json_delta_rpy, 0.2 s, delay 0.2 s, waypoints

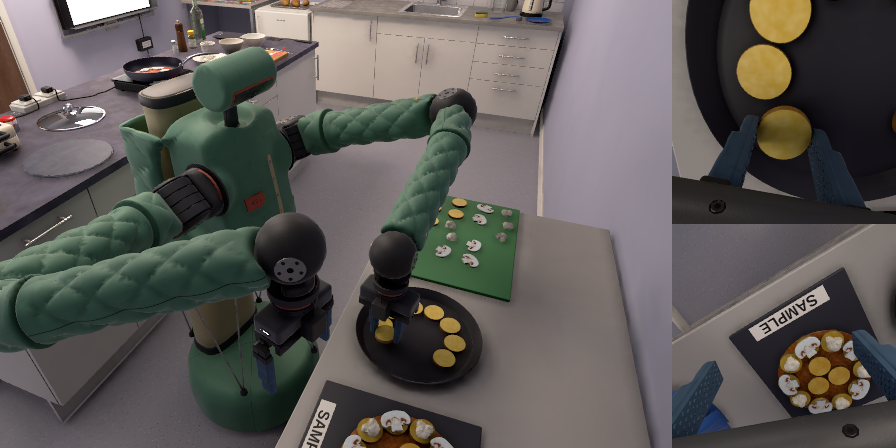R 643 -492 223, 0 0 -100, 8 100 0, 110. L 669 -231 44, 0 1 -100, 100 0 0, 43. Camera 920 -825 775, -44 69 -58, 84 54 1

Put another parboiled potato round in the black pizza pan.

{"right": {"position": {"x": 0.5, "y": 0.4, "z": -0.5}, "rotation": {"roll": -0.1, "pitch": 0.0, "yaw": 0.5}}, "left": {"position": {"x": -0.4, "y": -3.4, "z": -5.2}, "rotation": {"roll": -0.3, "pitch": -0.1, "yaw": 0.1}, "grip": 0.36}}
